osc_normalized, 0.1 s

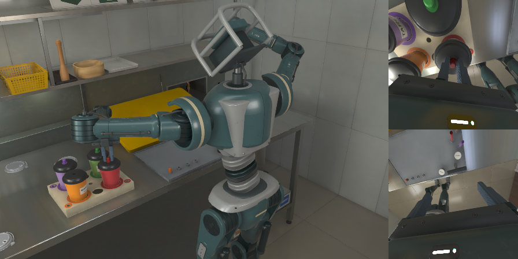R 401 -338 435, 0 0 -100, 0 -100 0, 110. L 435 348 163, 1 0 -100, -49 -87 0, 18. Base. Camera -814 840 902, 72 -55 -43, -61 -79 -2

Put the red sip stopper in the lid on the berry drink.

[0.000, 0.000, 0.000, 0.000, 0.000, 0.000, -1.00, 0.000, 0.000, 0.000, 0.000, 0.000, 0.000, 0.51, 0.000, 0.000, 0.000]
